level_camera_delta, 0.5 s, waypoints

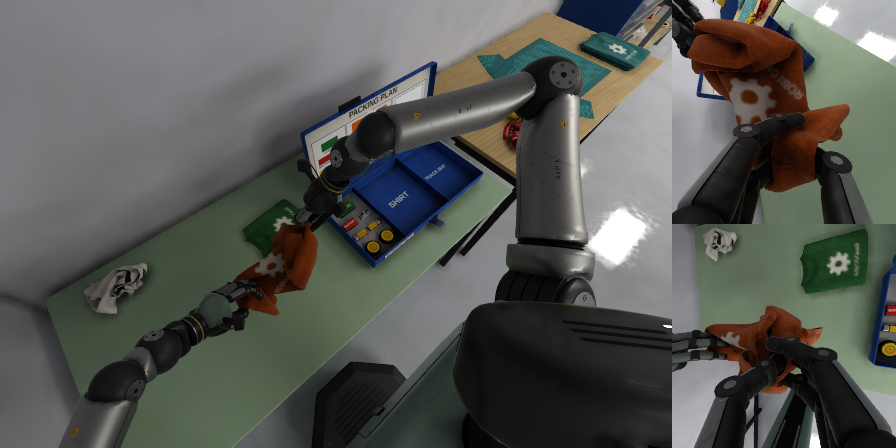R -56 630 391, -41 91 -6, 63 32 70, 0, tips 0 -6 144, 23 -10 141, 0 11 150, -23 -2 144. L -187 720 244, 50 55 67, 9 74 -67, 0, tips 0 4 143, 23 12 140, 0 -10 150, -23 12 140. Base. Camera 1053, 2 85 52, 100 -3 0

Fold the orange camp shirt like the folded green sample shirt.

R511520497484523498501t500519489i500499500m500480492r500496498 L490458484483477485500t500482488i500501500m500524489r500501499 B500500500
